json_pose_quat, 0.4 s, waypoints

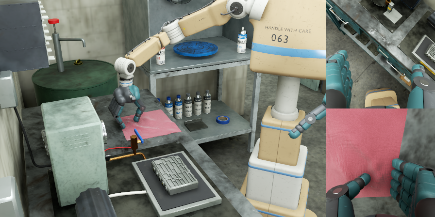R 306 -681 26, 1 0 -100, 71 -70 1, 52, tips 0 -40 179, 43 38 183, 14 38 183, -14 38 183, -43 38 183. L 594 176 248, 53 -21 -82, -6 -98 21, 156, tips 0 97 180, 43 -93 183, 14 -93 183, -14 -93 183, -43 -93 183. Camera 1656 127 837, -82 -38 -44, -41 91 -2
{"right": {"position": [0.306, -0.681, 0.026], "rotation": [0.004, 0.923, 0.385, 0.003], "gripper": 0.052, "thumb": [0.000, -0.040, 0.179], "index": [0.043, 0.038, 0.183], "middle": [0.014, 0.038, 0.183], "ring": [-0.014, 0.038, 0.183], "little": [-0.043, 0.038, 0.183]}, "left": {"position": [0.594, 0.176, 0.248], "rotation": [0.109, 0.954, 0.000, 0.279], "gripper": 0.156, "thumb": [0.000, 0.097, 0.180], "index": [0.043, -0.093, 0.183], "middle": [0.014, -0.093, 0.183], "ring": [-0.014, -0.093, 0.183], "little": [-0.043, -0.093, 0.183]}}

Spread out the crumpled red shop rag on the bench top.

{"right": {"position": [0.306, -0.681, 0.022], "rotation": [0.005, 0.923, 0.384, 0.005], "gripper": 0.032, "thumb": [0.000, -0.028, 0.178], "index": [0.043, 0.029, 0.183], "middle": [0.014, 0.029, 0.183], "ring": [-0.014, 0.029, 0.183], "little": [-0.043, 0.029, 0.183]}, "left": {"position": [0.595, 0.176, 0.248]}}
